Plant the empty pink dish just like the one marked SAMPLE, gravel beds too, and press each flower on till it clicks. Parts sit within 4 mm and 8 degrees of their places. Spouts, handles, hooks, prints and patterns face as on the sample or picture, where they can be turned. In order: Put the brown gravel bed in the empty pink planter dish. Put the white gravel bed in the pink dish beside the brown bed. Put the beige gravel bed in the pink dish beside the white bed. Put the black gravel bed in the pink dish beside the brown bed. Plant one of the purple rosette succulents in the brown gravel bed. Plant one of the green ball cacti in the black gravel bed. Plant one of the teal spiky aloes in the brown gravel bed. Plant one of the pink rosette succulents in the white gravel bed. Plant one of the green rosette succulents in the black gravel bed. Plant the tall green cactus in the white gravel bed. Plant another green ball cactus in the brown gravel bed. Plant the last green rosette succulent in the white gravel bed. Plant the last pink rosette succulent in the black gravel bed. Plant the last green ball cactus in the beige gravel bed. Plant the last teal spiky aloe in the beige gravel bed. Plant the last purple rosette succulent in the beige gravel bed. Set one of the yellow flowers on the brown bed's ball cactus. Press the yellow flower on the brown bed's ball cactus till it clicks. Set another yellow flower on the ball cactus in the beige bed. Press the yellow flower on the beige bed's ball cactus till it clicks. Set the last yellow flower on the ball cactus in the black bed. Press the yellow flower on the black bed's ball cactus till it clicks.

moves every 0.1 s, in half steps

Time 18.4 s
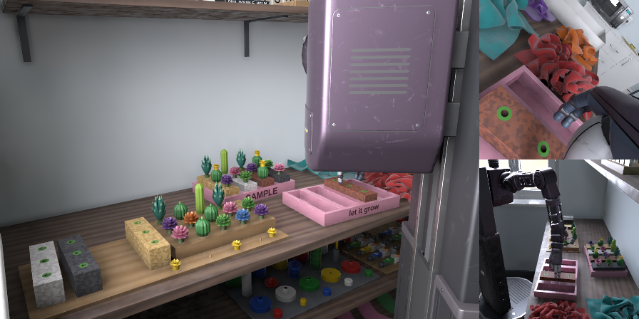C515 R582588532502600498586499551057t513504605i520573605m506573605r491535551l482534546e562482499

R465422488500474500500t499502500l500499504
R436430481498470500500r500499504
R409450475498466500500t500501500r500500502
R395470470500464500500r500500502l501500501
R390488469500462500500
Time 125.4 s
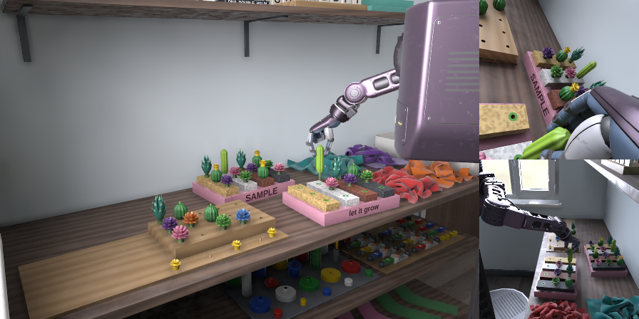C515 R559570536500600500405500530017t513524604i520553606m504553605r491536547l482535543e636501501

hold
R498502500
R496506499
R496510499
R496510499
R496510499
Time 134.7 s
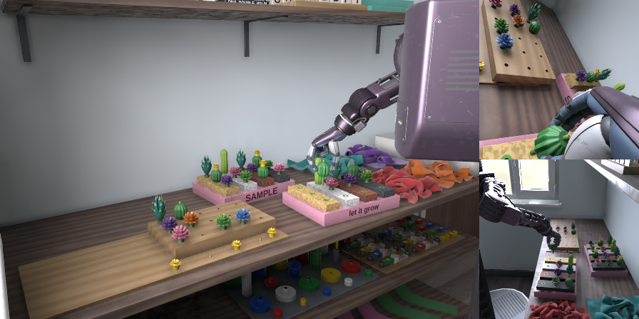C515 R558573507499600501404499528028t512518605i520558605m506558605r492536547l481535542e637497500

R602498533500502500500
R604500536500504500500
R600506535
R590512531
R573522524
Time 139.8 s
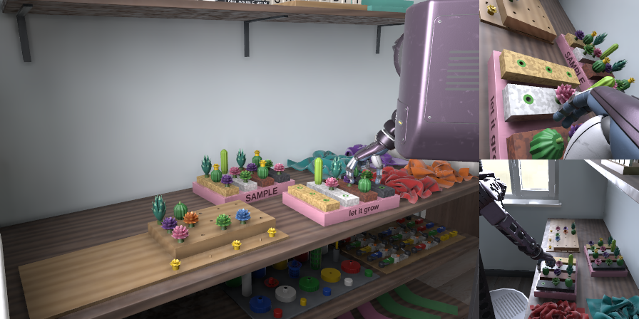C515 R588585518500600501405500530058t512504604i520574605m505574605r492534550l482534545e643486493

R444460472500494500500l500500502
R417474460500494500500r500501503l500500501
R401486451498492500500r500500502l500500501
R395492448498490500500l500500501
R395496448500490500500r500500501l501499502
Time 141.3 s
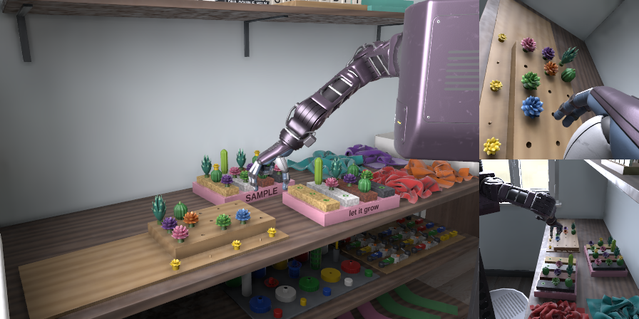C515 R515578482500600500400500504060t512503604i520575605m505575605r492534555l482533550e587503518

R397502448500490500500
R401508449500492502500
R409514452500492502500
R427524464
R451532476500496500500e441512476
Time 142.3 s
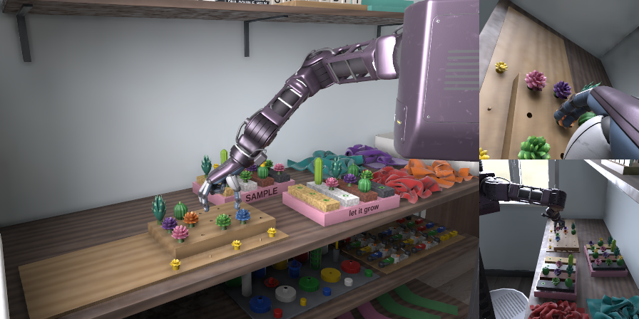C515 R488585468500600500400500496060t512503604i520575605m505575605r492534555l482533550e554507510

hold
hold
R502498498
R504498499
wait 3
R501522496t500508500i500493500m500493500
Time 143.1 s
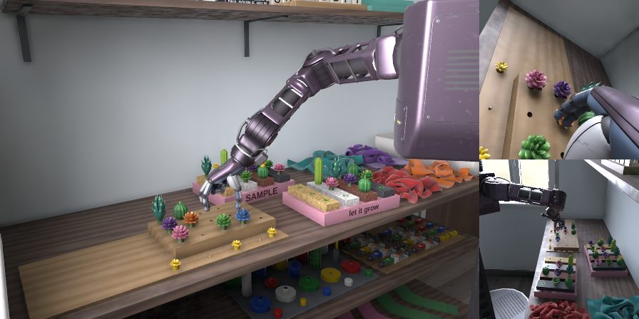C515 R488584468500600500400500496060t512503604i520575605m505575605r492534555l482533550e554507510

R499544496t500513500i500488500m500488500
R499548496t500512500i500488500m500488500
R498536498t500511500i500488500m500488500
R500520498t500508500i500495500m500495500
Rt500499500i500498500m501500500
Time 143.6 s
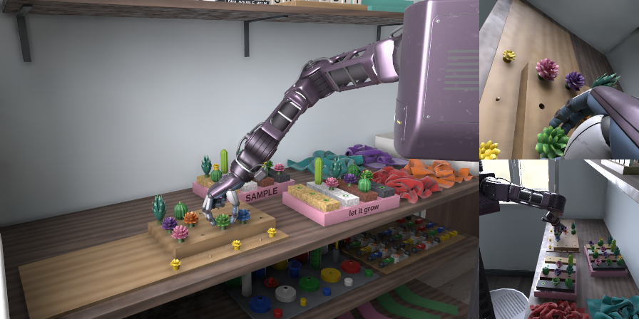C515 R488593468500600500400500496033t513515605i520560606m505561605r492534555l482533550e553513508

R502504500t500505499m500499499l500500499
Rt501511498i499495499m500495499r500500497l500500498
Rt501516497i499493498m500493498
Rt501515497l501500498
Rt501516496i499492498m500492498r500500498l501501498
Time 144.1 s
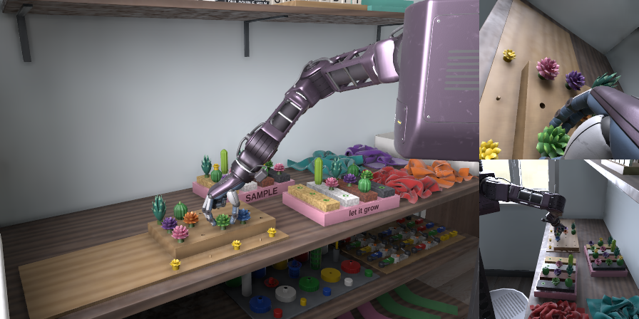C515 R488594468500600500400500496031t513516604i520560605m506561605r492534552l483533547e553513508

Rt501516497r500500498
Rr500500498l500500498
R500490498r500500498l500500498
R500470498
R500442498r500500498l500500498
R500416498e514446514
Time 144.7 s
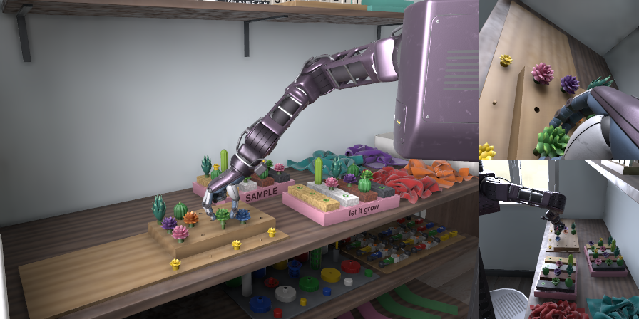C515 R488588468500600500400500496031t513516604i520559605m506561605r492534549l482534545e554510509

R515410505e527440519
R544420517500502500500m499492498r499501499l500501499
R574440533
R596464542500502500500
R606484546500502500500
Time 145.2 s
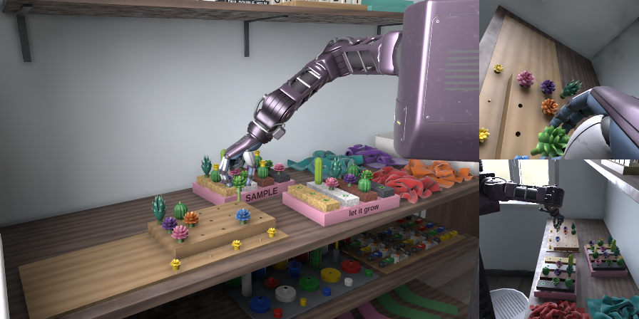C515 R501571475499600500400499497031t513516604i520559605m505561605r491535548l482534543e572500516

R608496546500504500500r500501499l500501500
R606500546
R606502548500504498500
R608504548
R608504548500504498500
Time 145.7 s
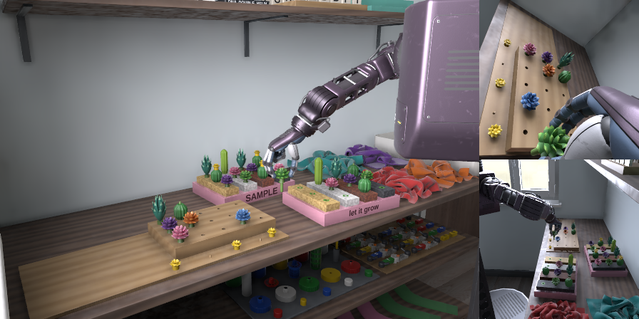C515 R528570488499600500400499501031t513516604i520559605m505560605r491536547l482535543e609503515

R608502548
R605502550500504500500
R605506550
R603508550
R596512546502502498500
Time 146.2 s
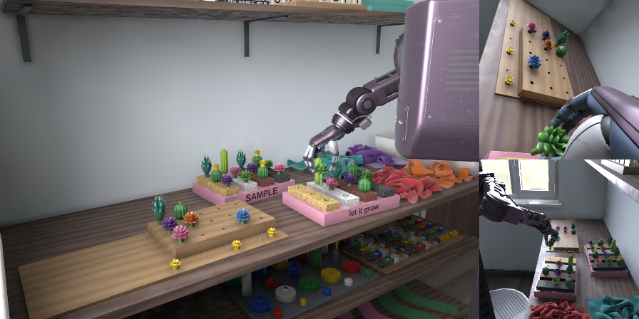C515 R556572500499600499400499503031t513516604i520559605m505560605r491536547l482535543e637495500

R583516540t500516497i499493499r500501500e514432478
R569520534500502498500e504456487
R552530527
R536534518
R517524507502500500500
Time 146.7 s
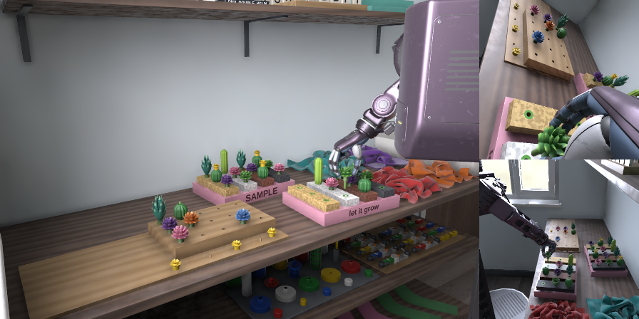C515 R573578509500600500400500505031t512516605i520560605m505561605r491536547l482535543e641487495

hold
hold
hold
R496500497
hold
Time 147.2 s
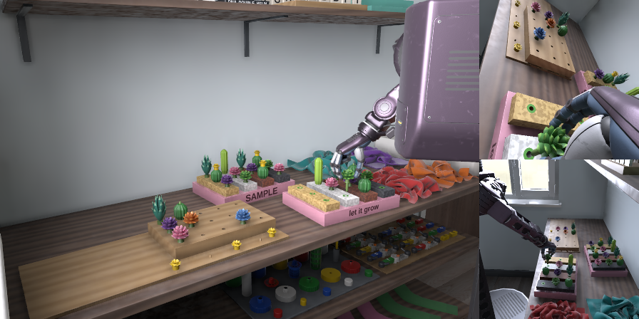C515 R574579509500600501400500505031t512516605i520560605m505561605r491536547l482535543e641488495

R494500497
hold
hold
R496500497
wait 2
R496502497
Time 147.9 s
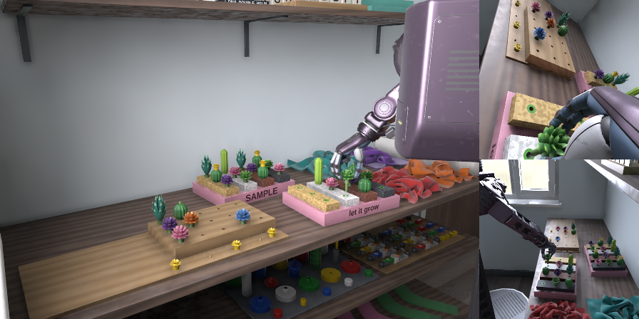C515 R573579509500600501400500505031t512516605i520560605m505561605r491536547l482535543e641488495

R499506496498500500500
R499510496
R498512498498500498500
R496512499
R494510501
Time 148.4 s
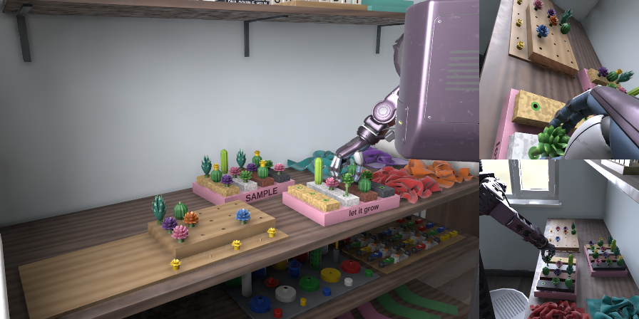C515 R574582509501600499400501505031t512516605i520560605m505561605r491536547l482535543e640489496

R492510501
R494510499
R498510498
R500512498
R498514498
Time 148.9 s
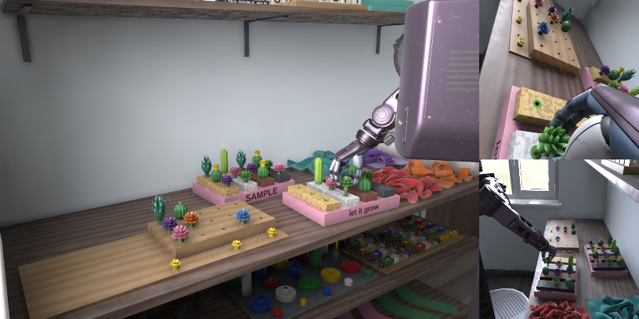C515 R573585510500600499400500505031t512516605i520560605m505561605r491536547l482535543e638491498

R498514498
R498514498
R498514498
R498514498
R498514498
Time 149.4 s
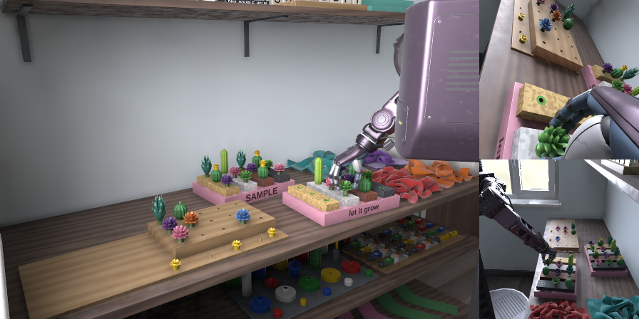C515 R573588510500600499400500505031t512516605i520560605m505561605r491536547l482535543e637493499

R498514498
R498514498
R496510497
hold
hold
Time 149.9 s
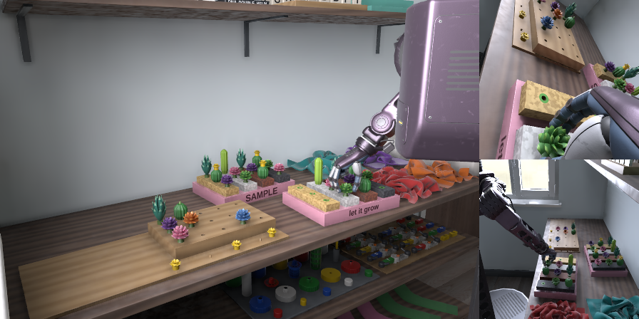C515 R573590510500600499400500505032t512516605i520559605m505560605r491536547l482535543e636494500

Rt501514497m500493498
R498504498t500506499i500497499m500497499
R498502498t500499500i500501500m500501500
R498498498t500498500i500503500m500503500
R498486498t500496500i500505500m500504500
R494470497t500488500i500514500m500513500r500500501l500500501
R484454489500498500500i500514500m500512500r500498505l500498504
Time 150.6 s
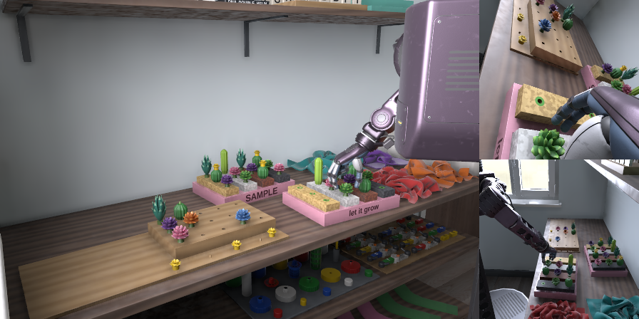C515 R573586510500600499400500505051t512507605i520570606m505570605r492536548l481535544e637492499

R471450481500496500500i500509500r500499503l500499503
R456464474500494500500r500498505l501498504e482482511
R446484471500494500500r500499504l501499503e499524506
R444494472500496500500r500499504e505546505
R442496468500496500500t500501500e490548512
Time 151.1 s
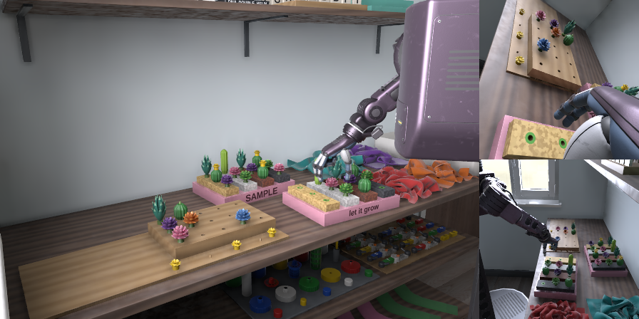C515 R562579504501600499400501500061t512502605i520576606m505575605r492534555l482533549e635491501

R426498459500492500500l500500501
R405498450500488500500
R395498446500488500500
R395498446500488500500
R395498446500486500500
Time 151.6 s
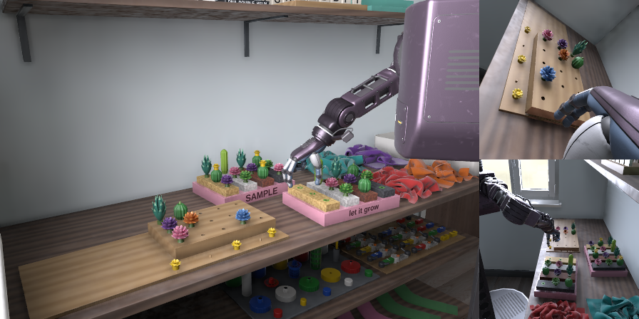C515 R538579491501600500401501490060t512503605i520576606m505575605r492534555l482533550e620502510

R396498444500486502500
R398498444500486502500
R398498442500486500500e369502519
R399498447500486500500e379506508
R400498445500486502500
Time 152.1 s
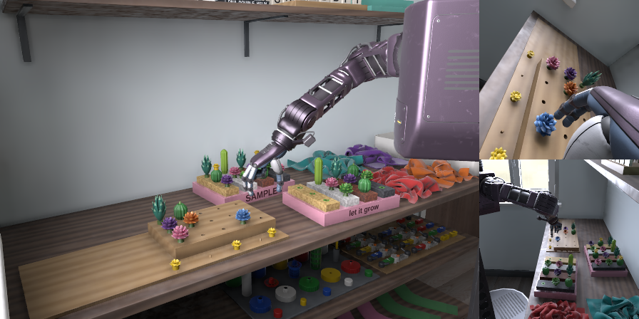C515 R512578477501600500403501477060t512503605i520576606m505575605r492534555l482533550e586503518

R398496444500486502500
R400496445500486500500
R399496447500486502500
R399498447500488502500
R399500447502488502500e396494454
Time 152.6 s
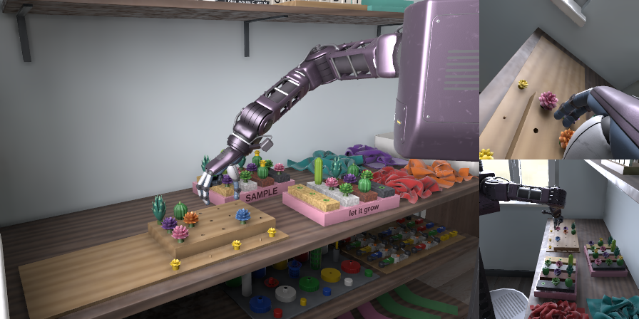C515 R485578464500600499406500466060t512503605i520576606m505575605r492534555l482533550e557504511

R401504447502488502500e396490444
R407510450502490500500e410496442
R416518456500492500500e421508440
R441528466500494502500e445518452
R465532480
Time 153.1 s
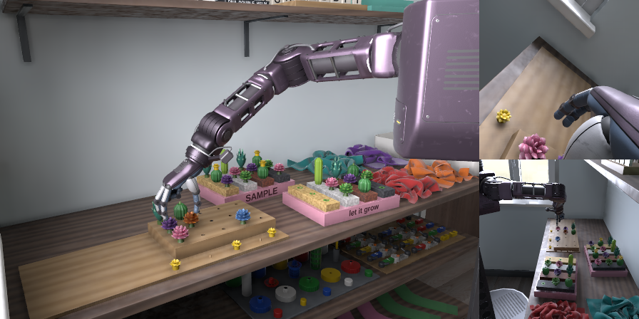C515 R465583453500600500409500458060t512503605i520576606m505575605r492534555l482533550e534504497

R487524492
R496508497
hold
hold
hold
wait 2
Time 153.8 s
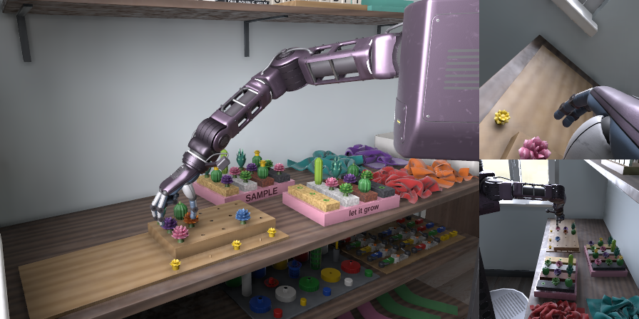C515 R464585452500600500409500459060t512503605i520576606m505575605r492534555l482533550e532507495

R506498499
hold
hold
hold
R502522498500498500500t500503500i500497500m500496500
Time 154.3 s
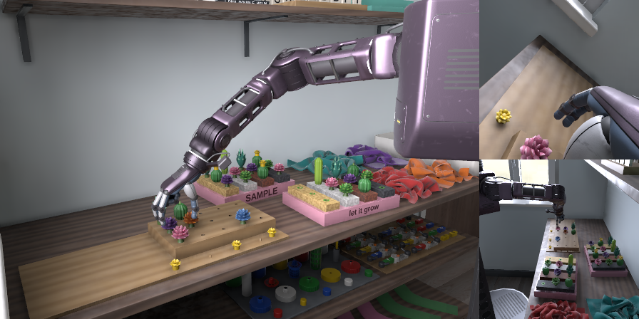C515 R464585452500600500409500458060t512503605i520576606m505575605r492534555l482533550e533507495

R502544498t500512500i500489500m500488500
R502548498i500489500m500488500
R500536500t500511500i500489500m501488500
R500520498t500510500i500492500m501495500
Rt500501500i500494500m500495500
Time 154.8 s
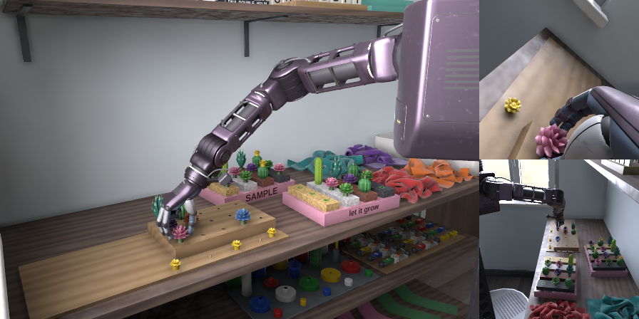C515 R464594453500600500409499458034t512515605i520561606m506562605r492534555l482533550e532513493

Rt501501499i500498499m500498499
Rt501508498i499497499m500496499r500500499l500500499
Rt502515497i499495499m500494498r500500497l501500498
Rt502516497i499494499
Rt501516497i499493499m499493498r500500498l501500498
Rm499492498r500500498l500500498
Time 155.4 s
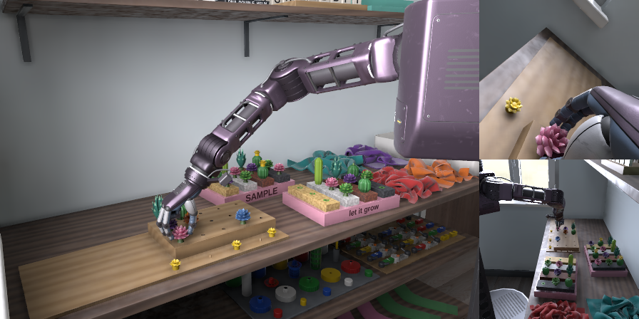C515 R464594452500600500409499458032t513516604i520560605m505561605r492534553l483533548e532513493

Rr500500498l500500498
R500490498r500500498l500500498
R500472498
R502446498r500500498l500501498
R506422501e511442520
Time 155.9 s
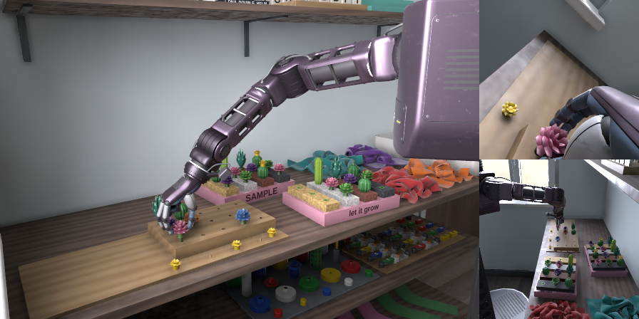C515 R464589452500600500409500458032t512516604i520560605m505560605r492533550l482533545e533510494

R529422511
R562442529500502498500r500501499l500501499
R590464543
R599476549
R603482550500502500500t500515497r500501499
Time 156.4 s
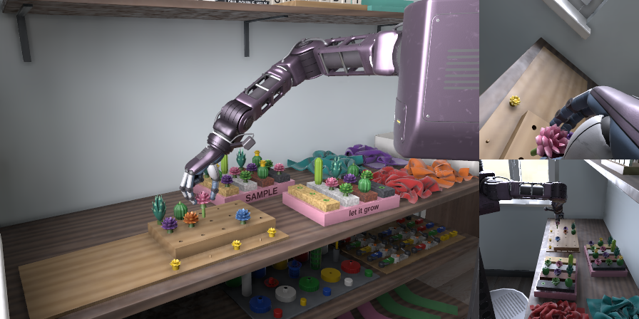C515 R480575461500600500409500459032t512516604i520560605m505560605r492534548l482535543e548500507

R603486550
R602488547
R604490548
R601490549500502498500r499501499
R603488552
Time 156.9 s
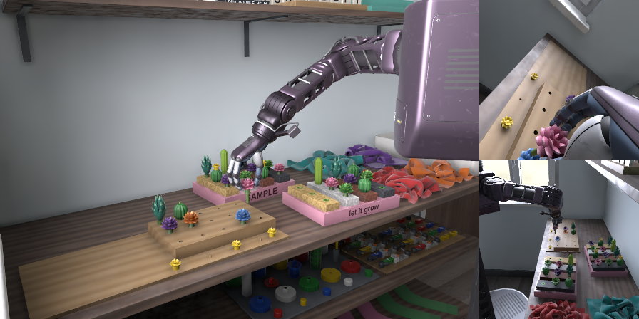C515 R506572474499600500408500460032t512516604i520560605m505561605r492535547l482535543e577499517

R603488550500502500500
R601490549
R601490549500502498500
R601488549500502498500
R601488549e628508450
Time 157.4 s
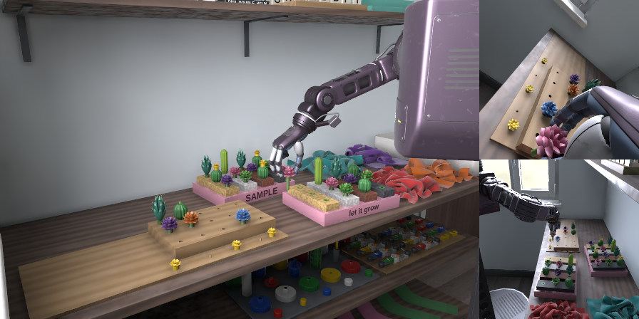C515 R532569488499600500408499462032t512516604i520560605m505561605r491536547l482535543e614503513

R599490551500502498500
R599488551
R599488551500502500500
R599488551e585506429
R599488551500502498500e570512431
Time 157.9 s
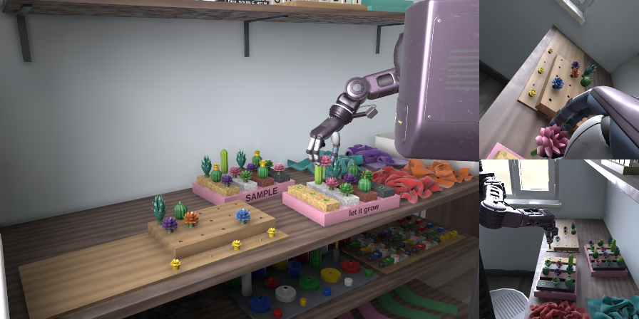C515 R558566501499600499407499463032t512516604i520560605m505561605r491536547l482535543e640503497

R599488551500502498500
R597490551
R597490553
R597494553502502498500
R599502553
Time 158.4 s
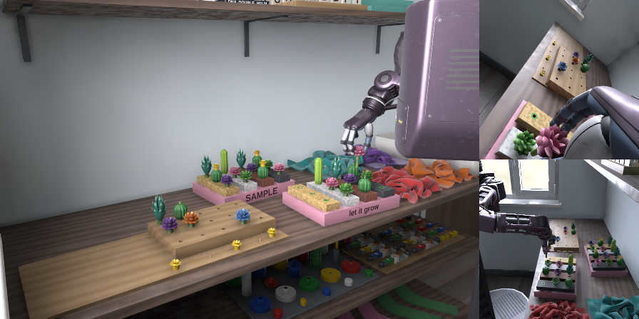C515 R584563515499600500406499465032t512516604i520560605m505561605r491536547l482535543e652505482

R595516548e511492484
R586534545e499482504
R567554537500502498500e491498515
R546564526e489520514
R524562512e490532511
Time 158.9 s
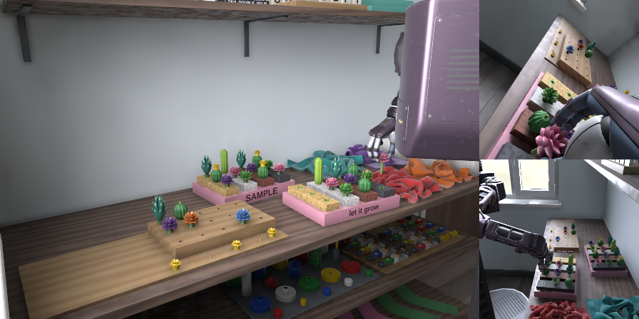C515 R604573525499600499406499466032t512516604i520560605m505561605r491536547l482535543e653505481

R508544503e493522507
R500520500
hold
hold
hold
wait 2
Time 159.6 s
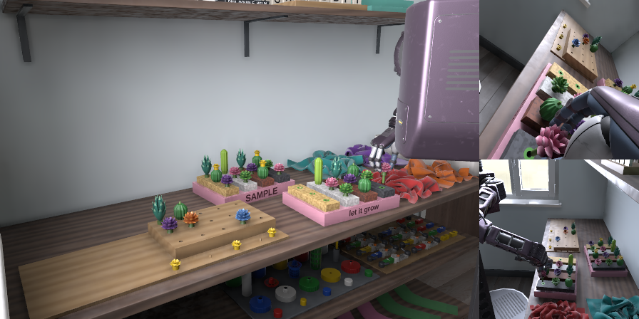C515 R605579526500600500406500466032t512516604i520560605m505561605r491536547l482535543e652508482

R492498499
hold
hold
hold
R498502498
R500506498
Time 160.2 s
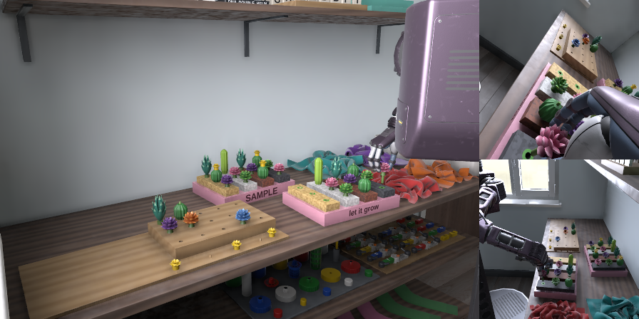C515 R604580526500600500406500466032t512516604i520560605m505561605r491536547l482535543e652508482

R502508498
R500510498
R498510498
R494510499
R492510501
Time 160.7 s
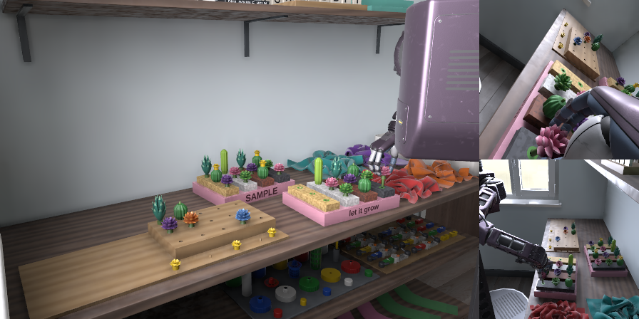C515 R605582526500600500406500466032t512516604i520560605m505561605r491536547l482535543e651510482

R494510499
R498510498
R498510498
R498512498
R498514500
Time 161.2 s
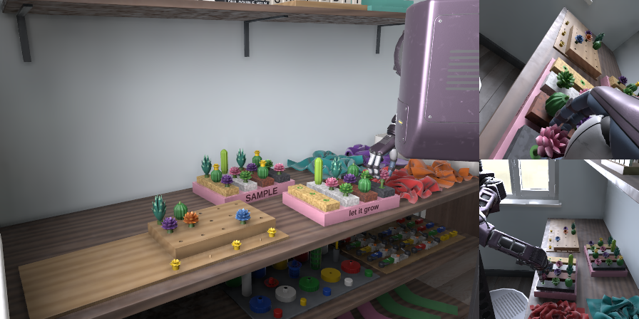C515 R604585526500600500406500466032t512516604i520560605m505561605r491536547l482535543e651511483

R498514500
R498514498
R498514498
R498514498
R498514500
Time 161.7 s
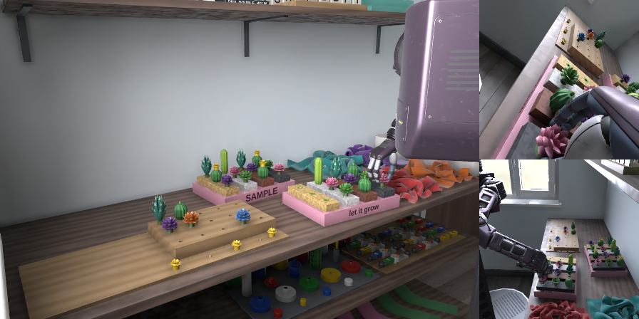C515 R604588526500600500406500466032t511516604i520560605m505561605r491536547l482535543e650513483

R498514500
R498512498500500500500
R498508498
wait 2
Rt501509499i500495499m501495499
Rt500502500i500499500m500499500
R498500498t500498500i500502500m500502500
R498498498t500497500i500504500m499504500
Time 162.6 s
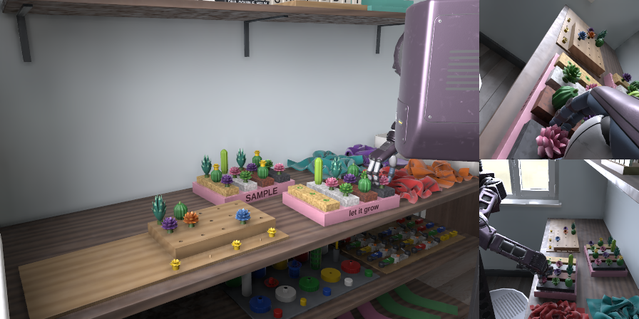C515 R604590526499600500406499466034t511514604i520561606m505562605r491536547l482535543e650515484

R498486500t500493500i500510500m500508500r500499501l500500501
R498468500t501489500i500512500m500511500r500498503l500499503
R496446497500502500500t501493500r500499505
R489432494500506500500i500504500l501499504
R458434487500508500500r500500502l500500503
